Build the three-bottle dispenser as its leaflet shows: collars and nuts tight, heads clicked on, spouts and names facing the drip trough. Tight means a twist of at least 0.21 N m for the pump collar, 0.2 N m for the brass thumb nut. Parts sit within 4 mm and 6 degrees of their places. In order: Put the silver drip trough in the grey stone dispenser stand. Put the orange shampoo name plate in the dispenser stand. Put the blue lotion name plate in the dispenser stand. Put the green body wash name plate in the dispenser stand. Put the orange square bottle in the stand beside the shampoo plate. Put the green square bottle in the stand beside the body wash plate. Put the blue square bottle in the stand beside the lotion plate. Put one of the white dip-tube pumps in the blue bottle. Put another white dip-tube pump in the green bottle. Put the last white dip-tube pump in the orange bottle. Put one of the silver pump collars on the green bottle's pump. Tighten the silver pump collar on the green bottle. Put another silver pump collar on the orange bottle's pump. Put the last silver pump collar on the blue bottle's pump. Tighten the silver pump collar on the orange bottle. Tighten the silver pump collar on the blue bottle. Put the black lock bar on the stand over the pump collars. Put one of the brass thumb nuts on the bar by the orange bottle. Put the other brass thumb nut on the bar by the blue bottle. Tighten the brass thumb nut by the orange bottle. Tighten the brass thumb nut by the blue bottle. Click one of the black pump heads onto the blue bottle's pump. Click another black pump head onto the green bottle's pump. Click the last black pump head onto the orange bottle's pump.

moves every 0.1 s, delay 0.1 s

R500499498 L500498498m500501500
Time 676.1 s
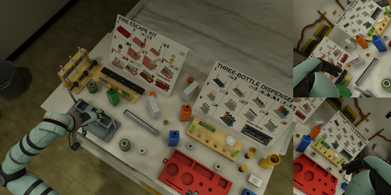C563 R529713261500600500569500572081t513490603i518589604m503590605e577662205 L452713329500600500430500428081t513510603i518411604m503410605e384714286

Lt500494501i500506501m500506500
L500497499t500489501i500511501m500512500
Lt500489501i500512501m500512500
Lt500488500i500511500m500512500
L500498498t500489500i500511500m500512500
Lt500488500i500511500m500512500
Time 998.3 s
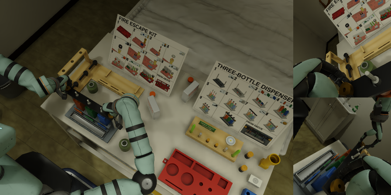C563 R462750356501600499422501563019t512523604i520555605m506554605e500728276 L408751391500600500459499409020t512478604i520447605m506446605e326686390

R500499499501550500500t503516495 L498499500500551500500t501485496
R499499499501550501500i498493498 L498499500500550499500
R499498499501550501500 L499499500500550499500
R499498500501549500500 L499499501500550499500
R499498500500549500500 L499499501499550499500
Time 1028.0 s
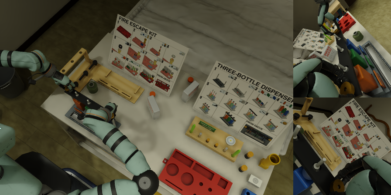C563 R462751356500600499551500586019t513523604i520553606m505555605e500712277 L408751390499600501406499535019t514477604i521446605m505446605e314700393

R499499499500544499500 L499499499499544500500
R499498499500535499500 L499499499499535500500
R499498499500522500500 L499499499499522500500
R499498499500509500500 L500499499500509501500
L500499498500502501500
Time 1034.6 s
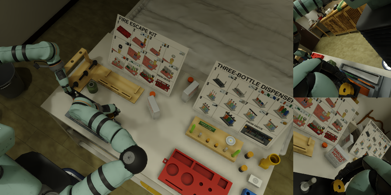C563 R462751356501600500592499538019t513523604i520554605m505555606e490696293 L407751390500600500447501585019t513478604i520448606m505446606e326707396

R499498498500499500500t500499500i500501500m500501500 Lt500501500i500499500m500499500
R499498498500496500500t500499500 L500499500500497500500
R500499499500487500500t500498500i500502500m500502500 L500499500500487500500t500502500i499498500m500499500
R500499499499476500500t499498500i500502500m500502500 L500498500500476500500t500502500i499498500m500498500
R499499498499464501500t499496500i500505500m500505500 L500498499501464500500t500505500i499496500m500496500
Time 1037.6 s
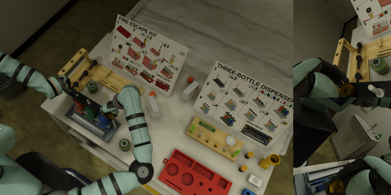C563 R461750356501600500400501506022t512520605i520554606m506555606e496724289 L408751391500600500510500401023t513481605i520445605m505445606e346673381

R500499499500536500500t502517495i499494497m499496497 L499499498500536500500i500504500
R500498499500545500500t503515496m499494498e510503471 L499499498500546500500i500505500
R499498500500549500500i499492498 L498498499500549500500t500493499i500502499m500502500
R499498500501551500500m500493498 L497499499499550499500t501488497i499505498m500505499e454527510
R499498499501550500500m500494498 L497499499499550499500t501483496i499507497m500507498
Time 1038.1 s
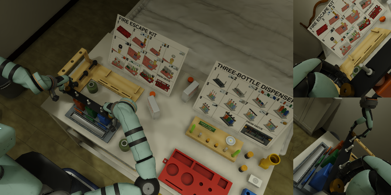C563 R462751356501600499441501581019t512523604i521554605m505554605e501722272 L408751391499600500431499428021t513479605i520446606m505445605e322686389

R499498499501549500500i498492498m500495498 L498499500500551499500i498509497
R499498499501550500500 L499499500500550500500i498510497m500507498
R499498499501550500500 L499499500499550500500
R499498500500550499500 L499499500499550499500t499487496i498511497m500507497
R499498500500550499500 L499499500499550499500
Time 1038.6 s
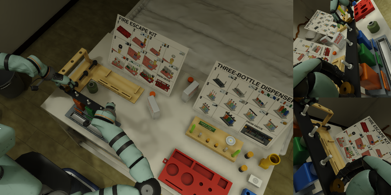C563 R462751356500600499522501597019t512523604i520555606m505554605e501714272 L408751390498600501400498506020t514477604i520446606m505445605e313694391

R499498500500550499500 L499499500499550500500
R499498500500548499500 L499499500499548500500
R499498500500540498500 L499499499499540500500e530513506
R499498500499530498500 L499499499499530500500
R499498500499517499500 L500499499500517500500
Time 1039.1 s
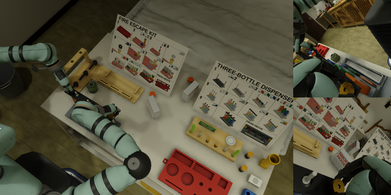C563 R462751356500600500590500543019t511523604i520554605m505554604e491697291 L408751390500600500443500582020t513477604i520446606m505445605e326706396

hold
hold
Rt505514496 Lt499488497i499509497m500505498
Rt504511497i499494498m500496498 L499498500t499493498i499506498m500503499
Rt501504499i500498499m500499499 Lt500498500i500502500m500501500
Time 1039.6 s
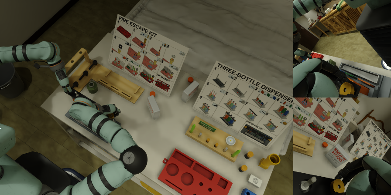C563 R462751356500600500592500538019t511523604i520554605m505554605e490695293 L408751390500600500447500585020t513478604i520447606m505446604e327706396

Rt500499500i500501500m500501500 Lt500501500i499499500m500499500
R499498500500499500500t500499500i500501500m500501500 L499499500500499500500t500501500i499499500
R499498499500496500500t500498500i500502500m500502500 L499499499500497500500t500502500i499498500m500498500
R500498499500487500500t500498500i500503500m500503500 L500499499500487500500t500502500i500498500m500498500
R499498499500476500500t500496500i500506500m500505500 L500499499500476500500t500505500i500494500m500495500
R499499498500464500500t501496500 L499498499500464500500t500503500i500494499e476488495
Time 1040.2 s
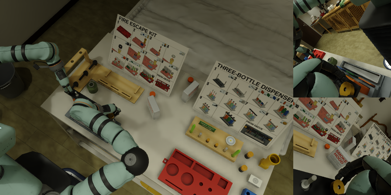C563 R462751356500600500588500547024t511520604i520557605m505557605e492698291 L408751391499600500439500579025t513480604i520443606m505443605e325706396

R500499498500455501500t501498500 L499497499500455500500t499502500i500496499
R500499498500451501500e517535465 L500497499501452499500
R500500498500451500500t501500501m501501501 L500499499501451499500
R501499499500450500500 L500498499500450499500
R501499500500450501500t501500500 L500498499500451499500
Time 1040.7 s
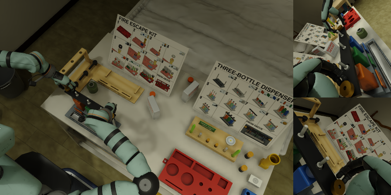C563 R461751356501600499515501599032t512517604i520562605m505561605e501715272 L408751391498600500400498498033t513483604i520438605m505439605e313693391

R500499500500451501500 L500498499500451499500
R499498500500451501500 L500498500501450500500
R499499499500450502500 L500498500501450500500e538477495
R500499499500450501500 L501498500501450500500
R500499499500451501500 L500498500501450501500
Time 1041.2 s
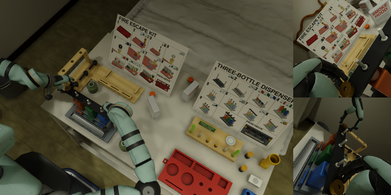C563 R462751356501600499428501570032t513517604i520562605m506562606e500723275 L408751391500600498443499418033t513483604i520438605m505439605e327681388

R499499499500452501500 L499498500502451501500
R498498500500459500500 L499497499502459501500
R498498499499470499500 L499497499501470501500
R498498499499484499500 L499497499501484501500
R498498499500495499500 L499498499501495501500
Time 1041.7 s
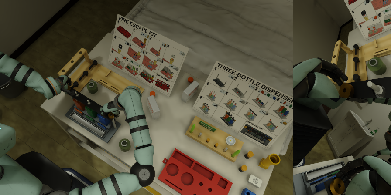C563 R462751356500600500400500506032t513517604i520562605m506562606e496724288 L408751391500600499510499401033t513483604i520438605m505439605e345672381

hold
hold
Rt500502500i500497500m500496500 L499498500500500500500t500496500i500502500m500502500
Rt500505500i500494500m500494500 Lt500494500i500504500m500504500
Li500504500m500504500
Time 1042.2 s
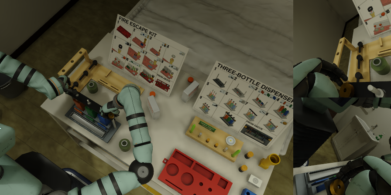C563 R462751356500600500400500502030t513518604i520561605m506560606e495724289 L408751391500600500515500401030t513482604i520439605m505439605e346672380

Rt500504500i500494500m500494500 Lt500499500i500504500m500504500
Rt500504500i500494500m500499499 Lt500501500i500504500m500504500
R499499500500502500500i500494500 L499499499500502500500i500504500m500504500
R499499500500512500500i499498499m499496498 L499499499500512500500i500504500m500504500
R499499499500524500500t501508498i498496498m499493498 L499499499500524500500i500504500m500502500
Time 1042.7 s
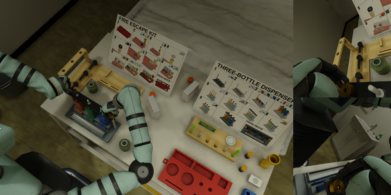C563 R462751356500600500400500503021t513522605i521554606m506557605e496724289 L408751391499600500514500401024t513481605i520445605m505445605e346672380

R499499499500536500500t501513496i498494497m499491497 L499499499500536500500i500504500m500499500
R500498500500545500500t502515496i499493498m500492498 L499499499500545500500t500496499i500501499m500501499
R500498500500549500500e509497471 L499499499500549499500t501490498i499503499m500504499e453527515
R500498500501550499500t501514496 L498499499499550499500t501485497i499506498m500507498
R500498499501550500500 L498499499499550500500t501485496i499507498m500508497
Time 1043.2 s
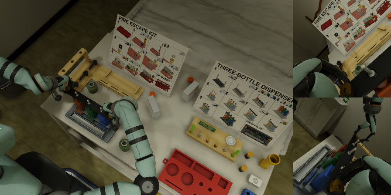C563 R462751356501600499433502574019t513523604i521554605m505555605e501722272 L408751391499600500438500422020t514479604i520447605m505446605e322684389

R499499499501550500500 L498499500500550500500t499486497i499508498m500508497
R499499499501550500500 L499499500499550499500m500509497
R499498499501550500500 L499499500499550499500
R499499500500550500500 L499499500499549499500t498487496
R499499500500550499500 L499499500499549500500
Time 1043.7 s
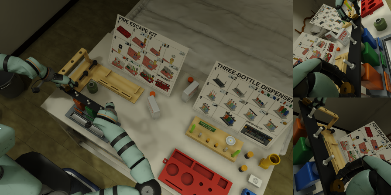C563 R462751356500600500513500599019t513523604i521554605m505555606e501713272 L408751390499600501400499497019t515477605i520447605m505446605e313693391

R499498499500550499500 L499499500499550500500
R499498500500548499500 L499499499499549500500
R499498500499540499500 L499499499499541500500e530513506
R499498499499530499500 L499499499499530500500
R499498499499517499500 L500499499500516500500t497488496
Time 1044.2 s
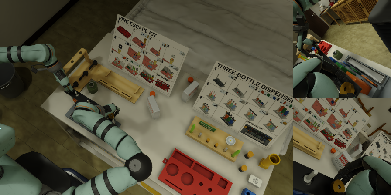C563 R462751356500600500588500547019t512523604i521553605m505555606e491697291 L408751390500600500439500579019t515477604i520447605m505446606e325705395

hold
L499499499500501501500
hold
hold
Rt502510498i499495499m500494498 Lt498490497i499505498m500507497
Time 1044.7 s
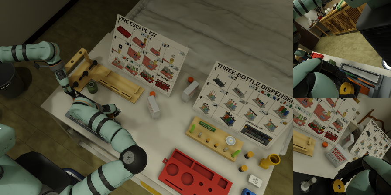C563 R462751356500600500592500538019t512523604i521553605m505555606e490695293 L408751390500600500447500585019t514477604i520447605m505446606e327705396

Rt501503499i499498499m500498499 L500499500500499501500t499497499i500502499m500502499
R499498499500499500500t500499500i500501500m500501500 Lt500501500i500499500m500499500
R499499499500496500500t500499500i500501500m500501500 L499499499500496500500t500501500i500499500m500499500
R499499499500487500500t500498500i500502500m500502500 L499499499500487500500t500502500i500498500m500498500
R499498499500476500500t500498500i500502500m500502500 L500499499499476500500t500503500i500498500m500498500
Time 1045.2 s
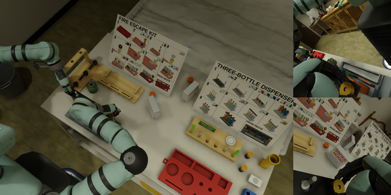C563 R462751356500600499590500544022t512521604i521555605m505557606e490696292 L408751390500600501442500581022t514479604i521445605m506444606e326705396

R500499499500464500500t500495500i500506500m500505500 L500498499499464500500t500505500i499493500m500494500e477488495
R500499498500455501500t500496500 L500498499500454500500t499503500i499493500m500494499
R500499498500452501500t501498500i499504500m500503499 L500498499500450500500m500496499
R500499498501451501500i499502500 L500498498500450499500i500498500m500499500
R501499499501450501500e509527473 L500498499500451499500i500501500
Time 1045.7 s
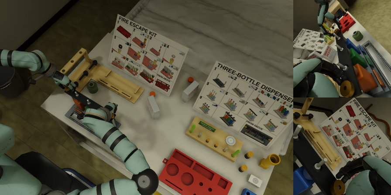C563 R461751356500600499525501597032t512517604i520561605m505562605e500712274 L408751391499600501400499508033t513483604i520437605m506437605e313694391

R501499500500450501500 L500498499499451499500m500501500
R500499500500450501500 L500498499499450499500
R500498500501450501500 L500498499500449500500e528478496
R500498499500451501500 L500498499501449500500
R499499499500451501500 L501498499501449500500
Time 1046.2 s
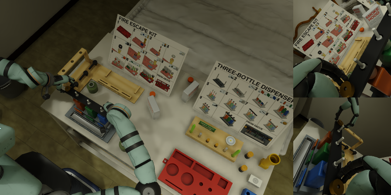C563 R462751356501600499443501582032t513517604i520562606m505562605e501721271 L408751391499600499428499430032t513483604i520438605m506438605e319685389

R499499499500450501500 L500498500501450500500e551474486
R499498499500452500500 L499498500501451500500
R498498499500460500500 L499497499501459500500
R498499499499470500500 L499497499501469501500
R498498500499483499500 L498498500501483501500
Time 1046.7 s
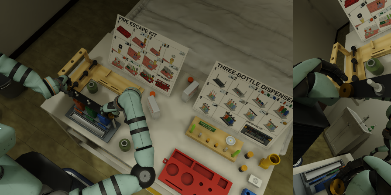C563 R462751356499600500400499507032t513517604i520562606m505562605e496724288 L408751391500600499510499401032t513483604i520439605m506438605e345671379

hold
L499498499
hold
hold
L499499499500499500500
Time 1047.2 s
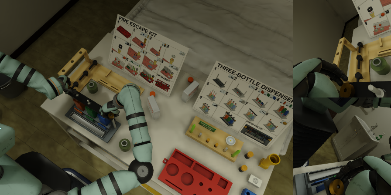C563 R462751356500600499400500502032t513517604i520562606m505562605e495723289 L408751391500600500514500401032t513483604i520439605m506438605e347670378

R499499499t500505500i500494500m500496500 Lt500496500i500505500m500505500
L499498500500500500500
Ri500494500m500496500 Li500506500m500505500
Rt500504500i500494500m500495500 L499499499t500502500i500506500m500505500
Rt500499500i500494500 Li500506500m500505500
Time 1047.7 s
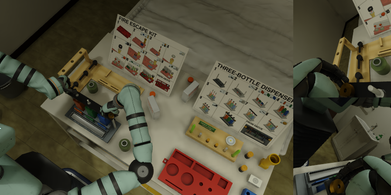C563 R462751356500600499400500502023t513521604i520556606m505557605e495724289 L408751391500600500515500401024t513481604i520445606m506444605e347670378

Ri500499499m500495500 Li500506500m500503500
R499499499501506500500t500502500i500497499m499500500 L499499499500507500500t500495500i499503499
R500499499501518500500t501511498i499494498m500498499 L500499499500518500500t501487498i499505498m499505498
R500499499500530500500t501518495i498490497m500495497 L499499498500530500500t501480495i498508496m499508496
R499498499500541500500t502521493i498488496m500491496 L499499498500541500500t501481494i499510496m499509496
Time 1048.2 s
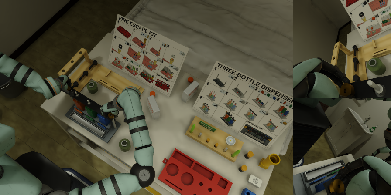C563 R462751356500600500402500521020t513522604i521554606m505556605e497724286 L408751391499600500496500400020t513479604i520448605m505446605e344672380

R499498500500548500500 L499499499500548500500t500481494i498511496m500511495
R499498500501550500500 L498498499500550499500m500511496
R499498500501550500500m499491497 L498499500499550499500i498510497
R499498500501550500500e503486487 L498499500499550500500
R500498499500550500500 L498499500500550500500
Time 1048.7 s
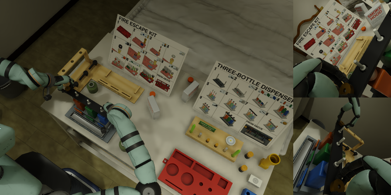C563 R462751356501600500466501594018t512523604i521553605m505555605e502718269 L408751390499600500413499451018t515477604i520448605m505446605e317687389

R500498499500550500500 L498499500500550499500
R499498500501550500500 L498499501499550499500
R499498500501550500500 L498499501499550500500t497483494
R500498500500550500500 L499499501499550500500
R499498500499550500500 L499499500499550500500e526523510
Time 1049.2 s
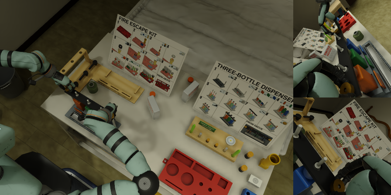C563 R462751356500600500549500587018t512524604i521553605m505555605e500710277 L408751390499600501406499534018t515477604i520448605m505446605e314697392

R499498500500545499500 L499499500499545499500
R500498499500536499500 L499499500499536500500
R500498499500523500500 L500499500500523500500
R500498499500510500500 L500499500500510500500
Lt496483495
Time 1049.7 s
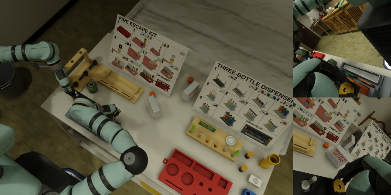C563 R462751356500600500592500539018t511523604i521552605m505555605e490696292 L408751390501600500446501584018t514477604i520448605m505446605e326705396

Rt505520494m500491496
hold
L500499499500500500500
hold
hold
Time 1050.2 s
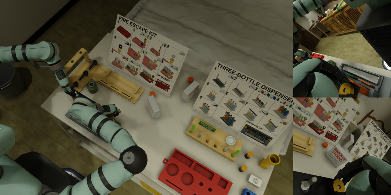C563 R462751356500600500592500539018t512523604i521553605m505555605e490696293 L407751390501600500447501585018t513478604i520448605m505446605e326706396

hold
R500498499500495500500t503512497i498493498m500494498 L500499500500494501500t498489497i499506498m500507497
R500498499500489500500t500502500i500499500m500499500 L501499500500488501500t500498500i500501500m500501500
R499498499500487500500t500499500i500501500m500501500 L501499500500486501500t500501500i500499500m500499500
R499498499500486500500t499499500i500501500m500502500 L500499500500486500500t500501500i500498500m500499500
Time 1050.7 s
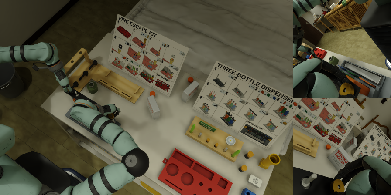C563 R462751356500600500586500551021t513521605i521554606m505555605e492698290 L408751390500600500436500577021t513479605i520447606m505444606e324705395

R500499499500485500500t499499500i500502500m500502500 L500499500500485500500t500502500i499498500m500498500
R500499499500484500500t499498500i500502500m500503500 L500499500500483500500t500502500i499498500m500498500
R500499499500479500500t499495500i500507500m500505500 L500499500500478500500t500505500i499492500m500494500
R499499499500474501500t500495499 L500498500500474500500t500503500i500492499m500495499
R500499499500477501500t500498500i499504500 L500498499500477500500i500493499m500497499e491489496
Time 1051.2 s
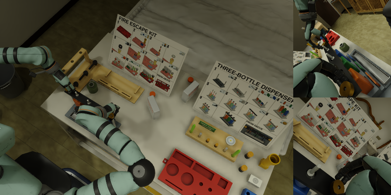C563 R462751356501600499566500576029t512518605i521559606m505560605e496704284 L408751391500600500414500552029t513482604i520441606m505440606e318703394

R500498498501483500500t501500500 L500498498500482499500i500498500
R499498499501491500500i499500500 L499498498500490499500i500501500
R499499499500497500500 L499498499
hold
hold
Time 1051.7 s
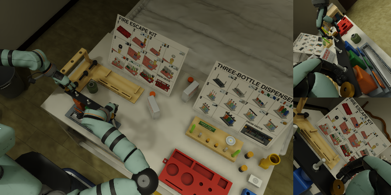C563 R462751356500600500547500588032t513517605i520561606m505562605e499709278 L408751391500600500405500532033t513483604i520438605m505438605e314699393

R500498499t500504500i500496500m500497500 Lt500497500i500502500m500502500
R500498499t500506500i500494500m500495500 Lt500495500i500504500m500504500
Ri500494500 Lm500504500
Rt500505500i500494500m500495500 Lt500496500i500504500m500504500
Rt500500499i500494500m500495500 Lt500501500i500504500m500504500
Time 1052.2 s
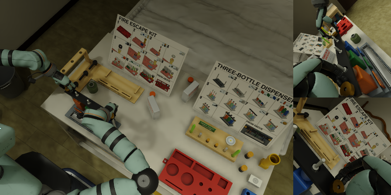C563 R462751356500600500548500588023t513521605i520556606m505557605e499709278 L408751390500600500405500532025t513480605i520442605m505442605e314699393

Rt500499500i500499500m500495500 Li500504500m500504500
R500499499500503500500t501508498i499495498m500498499 L500499499500502501500i500504500m500504500
R499499499500506500500t502521494i498491497m500493497 L500499498500506501500t500498500i500499500m501500500
R499498499500509500500t503532487i498485494m500488494 L499499498500509500500t501486497i499505499m500505498
R499498499500511500500t504532486i498484494m499487493 L499498499500511499500t502475492i498510497m500510496
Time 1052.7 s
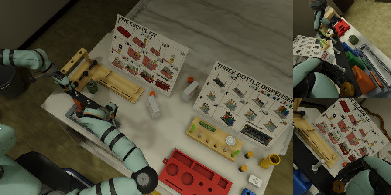C563 R462751356500600500553500585019t512522604i520554605m505555605e499708279 L408751390499600500407499538023t513480605i520445605m506445605e315699393

R500498499500512500500t505532486i497483493m499486493 L499498499500512500500t503469487i498515495m499514493
R500498499500512500500i497484494 L500498499500512500500m499514493
R500498499500512500500 L500498498500512500500t503471488i498516494m499516493
R500498499500512500500t507531486 L500498498500512500500i498517494
R500498499500512499500 L500498498500512500500
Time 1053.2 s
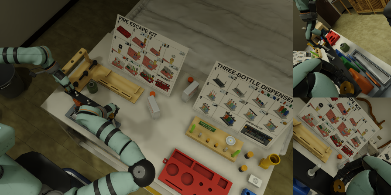C563 R462751356500600500571500571017t510524604i522552605m505554604e496704284 L408751391500600500418500558018t513476604i520446605m505447605e318703394

R500498499500513499500 L499498498500512500500i498516494m499514493e511503502
R500498499500513500500 L499498498500512500500
R500498499500512500500t510531486i495485494 L499498498501512500500
R500498499500512500500 L499498498501512500500
R500498499500512500500 L499498498500511501500
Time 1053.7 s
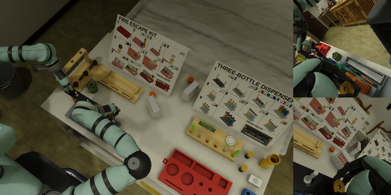C563 R462751356500600500585500552017t509524604i522552605m505554604e493699289 L408751390500600500434500575018t513477604i520446605m503447604e323705395

R500498499500510500500 L500498498500509501500
R500498499500507500500 L500498498500507500500
R500498498501504499500 L499498498500504500500
Rt511531486
R500498499500501500500
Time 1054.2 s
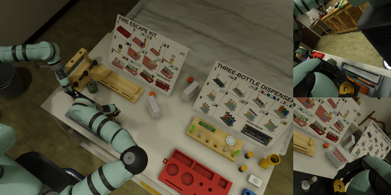C563 R462751356500600500592499540017t510524604i521552605m505554604e490695292 L408751390500600500445500583018t513477604i520446605m503448604e326706396

hold
hold
R500498499500500500500
Rt511532486i496483493 Lt503470487m501513494
hold
hold
